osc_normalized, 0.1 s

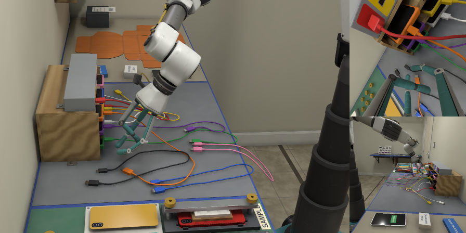R 694 -164 920, 55 -16 -82, -79 23 -57, 46, tips 0 53 155, 15 9 200, -15 9 199. Base. Camera 1068 762 1596, -44 -74 -50, -87 48 5

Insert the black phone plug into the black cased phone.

[0.003, -0.003, -0.012, 0.000, 0.000, 0.000, 0.47, 0.000, 0.000, 0.000, 0.000, 0.000, 0.000, 0.000, 0.000, 0.000, 0.000, 0.000, 0.000]
